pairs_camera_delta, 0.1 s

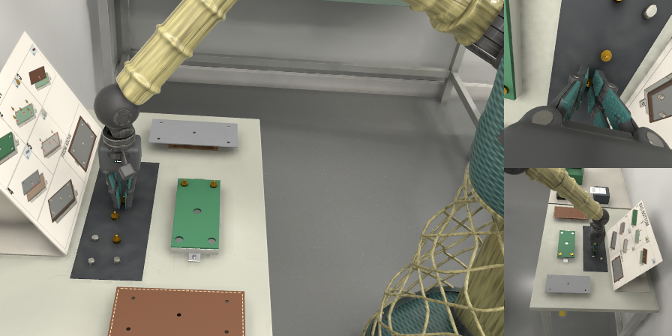R -278 58 1304, -8 77 64, -99 -3 -10, 11. Base. Camera 918, 9 -77 -63

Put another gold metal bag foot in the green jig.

position x=+0 y=+0 z=+0 rotation rx=+0.0 ry=-0.1 rz=+0.1 grip=-11
